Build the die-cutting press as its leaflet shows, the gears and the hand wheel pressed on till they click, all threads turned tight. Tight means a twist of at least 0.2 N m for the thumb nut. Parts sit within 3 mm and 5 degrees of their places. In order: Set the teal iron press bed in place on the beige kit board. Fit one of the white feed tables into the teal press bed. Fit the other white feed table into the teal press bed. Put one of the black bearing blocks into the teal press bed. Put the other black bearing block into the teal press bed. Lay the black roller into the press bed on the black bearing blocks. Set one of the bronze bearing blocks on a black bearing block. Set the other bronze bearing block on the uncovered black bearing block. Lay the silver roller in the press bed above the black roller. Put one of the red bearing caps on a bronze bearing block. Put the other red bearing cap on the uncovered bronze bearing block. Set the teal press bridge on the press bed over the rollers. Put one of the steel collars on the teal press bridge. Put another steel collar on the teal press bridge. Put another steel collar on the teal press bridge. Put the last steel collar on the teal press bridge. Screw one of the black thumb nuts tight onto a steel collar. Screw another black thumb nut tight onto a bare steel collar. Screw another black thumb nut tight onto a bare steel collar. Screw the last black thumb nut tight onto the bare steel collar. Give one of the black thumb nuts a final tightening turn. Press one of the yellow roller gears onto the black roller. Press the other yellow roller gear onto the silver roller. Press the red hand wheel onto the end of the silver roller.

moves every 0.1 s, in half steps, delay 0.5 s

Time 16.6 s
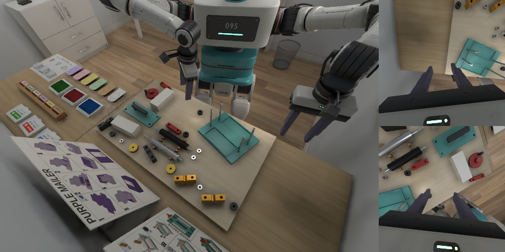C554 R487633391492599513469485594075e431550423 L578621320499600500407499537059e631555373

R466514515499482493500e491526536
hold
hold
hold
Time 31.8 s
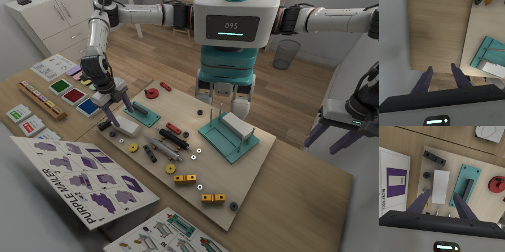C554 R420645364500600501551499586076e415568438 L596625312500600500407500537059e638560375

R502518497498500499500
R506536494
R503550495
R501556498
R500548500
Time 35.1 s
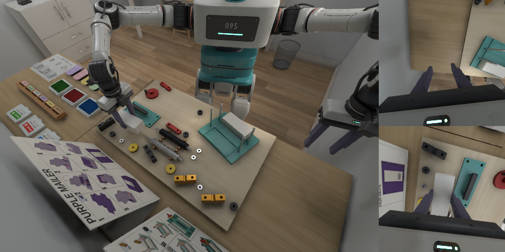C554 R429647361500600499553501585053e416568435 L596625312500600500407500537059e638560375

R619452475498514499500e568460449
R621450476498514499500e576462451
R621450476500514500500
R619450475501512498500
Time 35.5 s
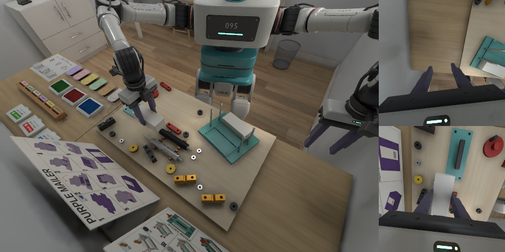C554 R455635356499600500561500579053e424561424 L596625312500600500407500537059e638560375

R619450475499512497500
R621458476498514499500
R618488477498512499500
R607528477498510499500
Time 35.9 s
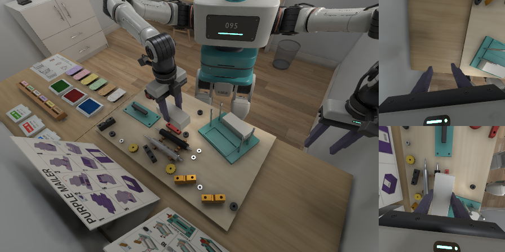C554 R482625350499600499569501572053e439552412 L596625312500600500407500537059e638560375

R571576485e555530471
R533614491e518542476
R507626495e497550477
R498620499e493550480
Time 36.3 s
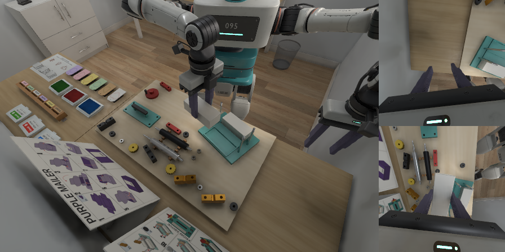C554 R509614345500600500577500564053e461548402 L596625312500600500407500537059e638560375

R497592501
R499560502
R500528500
R500508500
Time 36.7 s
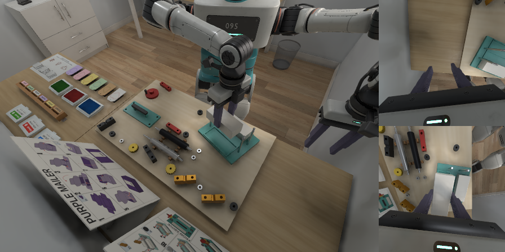C554 R525629341500600500579500561053e474554395 L596625312500600500407500537059e638560375

hold
hold
hold
hold
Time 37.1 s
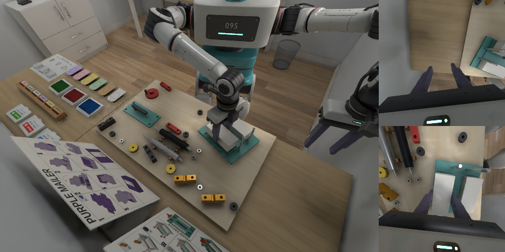C554 R525650341500600499579500561053e473563392 L596625312500600500407500537059e638560375

R497502501502500501500
R496506503503498502500
R498514503503498502500
R499518502
R500518500
R500516500
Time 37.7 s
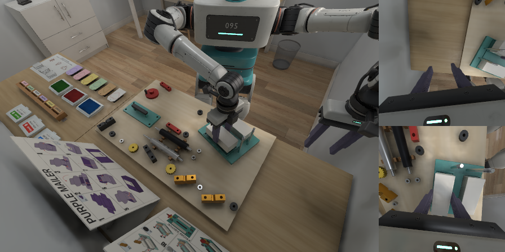C554 R525651341500600499579500561053e473564392 L596625312500600500407500537059e638560375

R500510500
hold
hold
R498502499502500501514 L492496514
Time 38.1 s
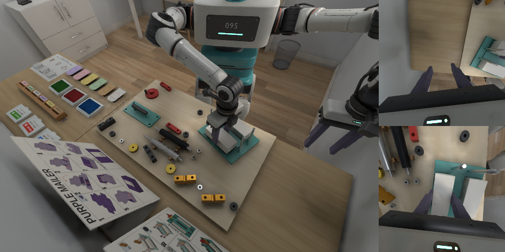C554 R525654342499600501579500562053e474566391 L596625312500600500407500537059e638560375

L484492532
L476488546
R497500501 L472486553
R500480500 L476488546
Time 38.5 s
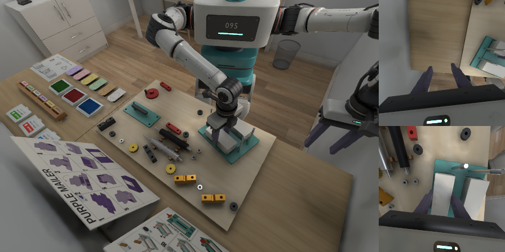C554 R525656342499600501579500562053e473567391 L596625312500600500407500537059e638560375

R502452501 L483490534
R500422500 L490494517
R500400500 Le498492503
R500390500
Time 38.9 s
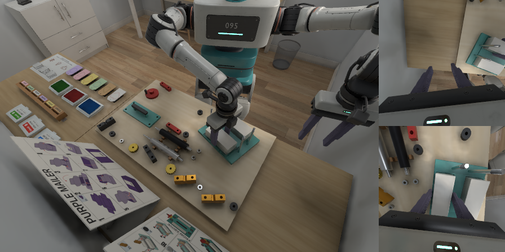C554 R525656341499600501579500561067e473567391 L592623320500600499407500537059e641559377

R500396500
R500422500
R502450501
R502476501
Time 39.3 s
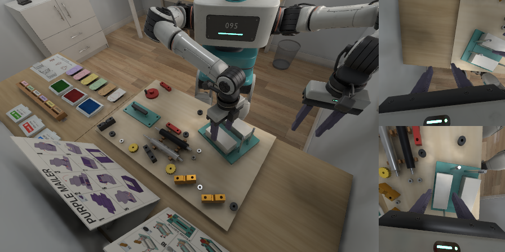C554 R525643341499600501579500561067e473562392 L589621326500600499407500537059e643557379

R500492500
hold
hold
B500500499
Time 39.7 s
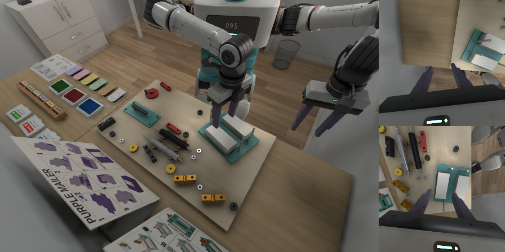C554 R525623342499600501579500562067e474554396 L589621326500600500407500537059e642556379

B499500489
B499500472
L497500501 B498500455
R496502500 L496500500 B498500446
B497500447
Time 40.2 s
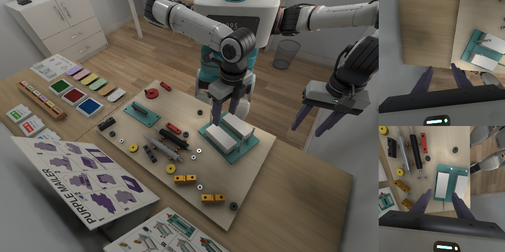C554 R525621342499600501579500562067e475552396 L589621326500600500407500537059e642556379

B498500457
B499500473
hold
R503500499 L504500500
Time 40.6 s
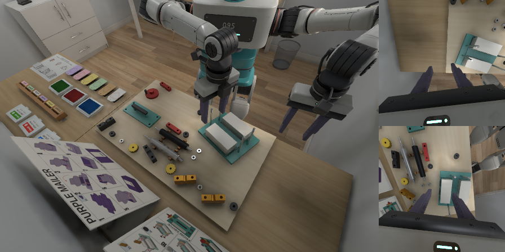C554 R513621345499600502585500553067e470552402 L575621323500600500411500546059e636556372

L504500500
hold
hold
R475506504500498500533 L474506501498502503540
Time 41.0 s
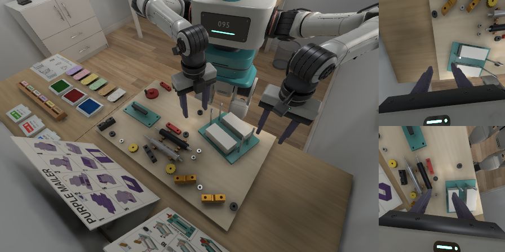C554 R499621350500600501590500543067e462553414 L559621321500600500417500556059e623556362

R447512509500496500500 L445512504496506507500
R414520514500494500500 L412518506493508508500
R391526519500492500500 L390524505490510510500
R378528521498490499500 L377528507488512514500
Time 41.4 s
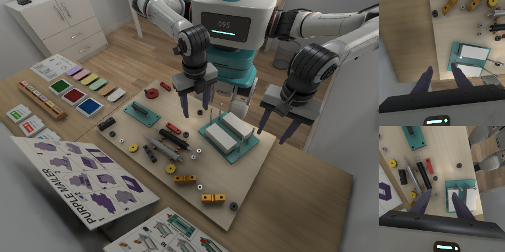C554 R500621350499600502590500544067e462553414 L560621321500600500417500556059e623556362

R375528522500490500500 L372528508488512514500e428502485
R375528522500490500500 L370526507488512514500e422504488
R375528522500490500500 L371528506488512514500e420510492
R375530522500490500500 L371528506487512515500
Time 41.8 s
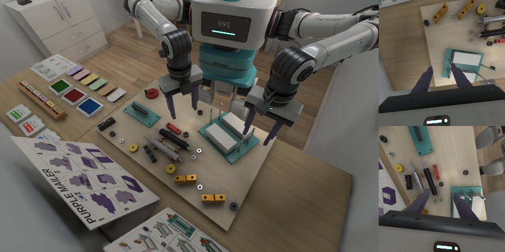C554 R486624353499600501588500547088e454553417 L546624322495600496420498560070e617557360

R374530521500490500500 L371526506487510515500
R374528521500490500500e464520535 L371526506488510514500
R375528522500490500500 L371526506486512513500
R376528520499490502500 L371526506483512514500
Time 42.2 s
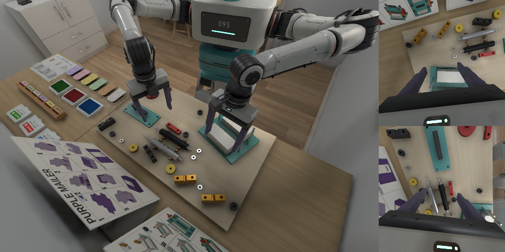C554 R458631358500600500584500554100e437557427 L517631324485598488426496567099e601557357

R375530522499490502500 L371526506483512514500
R378528521499490502500 L375524506486510513500
R388526520500492500500 L385522504486510513500
R414518514500494500500 L412516501488508509500
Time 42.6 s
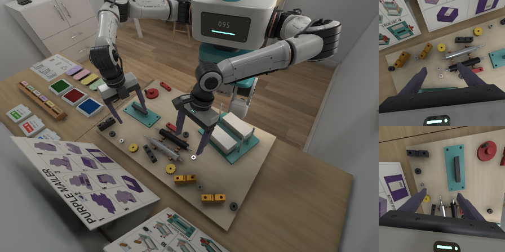C554 R430637363501600500580499560100e427563436 L489637326474595481432496573099e581562356

R445512508499496502500 L443510500492504507500
R474504501 L471504498495502504500
R493502501501498503500
R501500498
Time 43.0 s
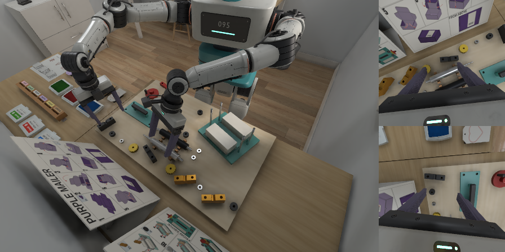C554 R403644368501600500575500566100e422570440 L461642328464590474439498579099e560570362

hold
hold
hold
hold
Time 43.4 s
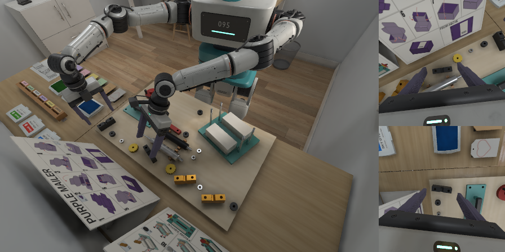C554 R393646370501600500573500568100e422574439 L450645328460587471442500581099e549576368

R500518500 L501518498
R498538499 L501538498497498501500
R498556499 L501556498
R500562500 L500562500
R500550500 L498552499
R500534500 L500534500
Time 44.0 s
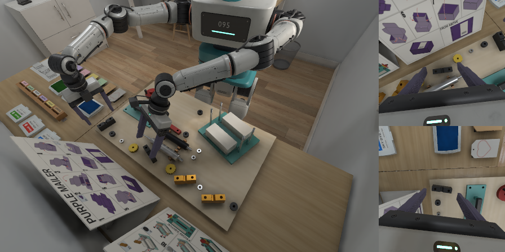C554 R393646370500600500573500568100e422574438 L450645328459587471442500581099e549576368

R500516500 L501516498
hold
hold
R502500501500500500460 L499500502500500500460
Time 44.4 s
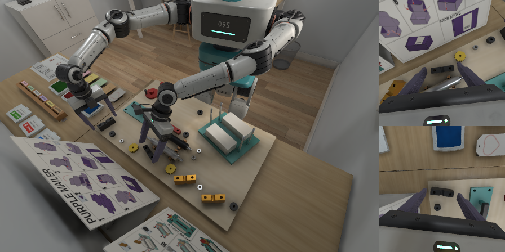C554 R393657370500600500573500568100e422579438 L450655328459586470441501581099e549582368

R500500500500500500460 L499500502500500500460
R499500502500500500460 L502498501500500500460
hold
R500500500500500500460 L500500500500500500460
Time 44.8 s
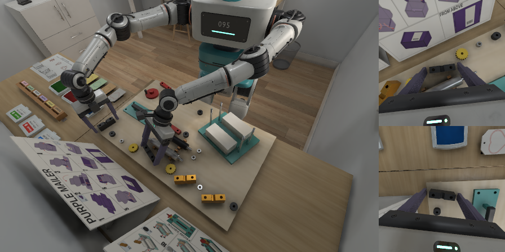C554 R393662369500600500573500568100e422581437 L450660327459586470441501581099e548584368

R500500500500500500490 L498500499500500500490
R500500500500500500490 L500500500502500501490
R500500500500500500490 L500500500502500501490
hold
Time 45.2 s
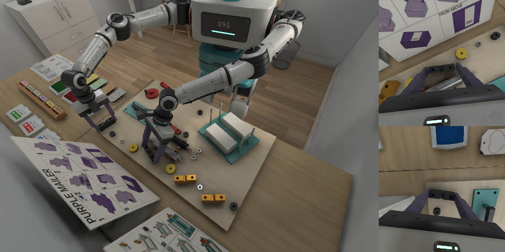C554 R393662370500600500573500568079e422581438 L451660328459586470441501581081e548584368

hold
hold
hold
hold
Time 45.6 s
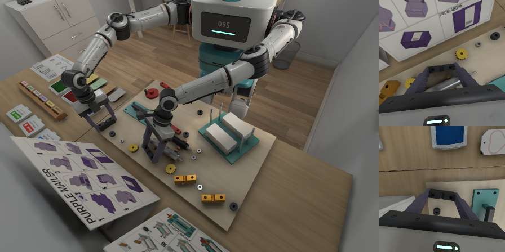C554 R393662370500600500573500568079e422581438 L450660328459586470441500581079e548584368

hold
R503476499 L502476501
R514450499 L507448499501502498500
R549440498498502499500e493452521 L532420500500508496500e536440481
R588446499500502500500 L560412504501520494500e565430465
R613456499500502500500 L592428503503538490500
R626466497501502498500 L615452507505552487500
R627470498501504498500 L626466509505560487500
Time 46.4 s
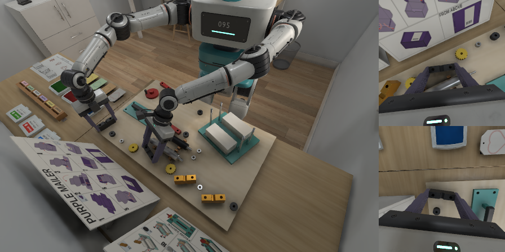C554 R393660370500600500573500568079e422580438 L450658328459586470441500581079e549583368

R628470496 L628470510504562489500
R626470495501502498500 L629470508505562491500
R627470498501502498500e528470470 L630472509506562494500
R627470498501502498500e533466470 L630472509506562497500
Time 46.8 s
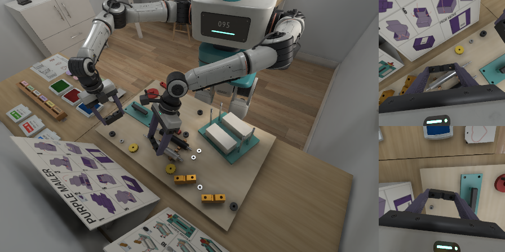C554 R410648369499600499574501568079e420570443 L463641328459588477455502589079e563571361

R626470497501504498500e538470464 L630472509506562501500
R626470497e545472461 L630472509507562504500
R626472497e550472459 L630472509506562506500
R626470495498502499500 L626470509507560508500
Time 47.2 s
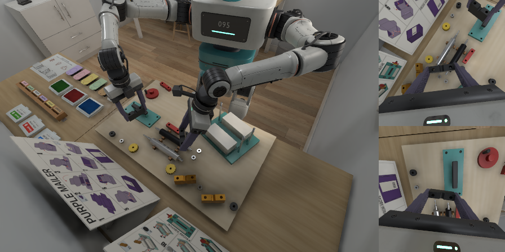C554 R438642368499600500575501566079e423564441 L490634330460592498499502600079e589569353

R626470495498504499500 L618472506509554509500
R626470497 L591480505507542508500
R624472496501502498500 L560488504503528506500
R621472497 L530502503502514501500
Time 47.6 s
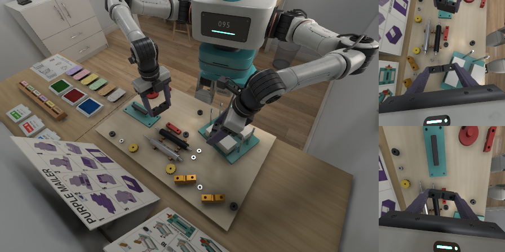C554 R466635367500600500577500564079e432557433 L519628331463591519544499590079e610572354

R612474496498502499500 L511516501
R586480498498502499500e565484482 L501518498
R556488499 L498510499
R526502499 L500504500
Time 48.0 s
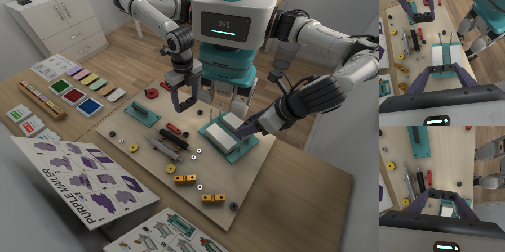C554 R494628366499600500578501563079e446551423 L543622333468587536575500566079e621575356

R507514499 L500502500
R500516500
R498510499
hold
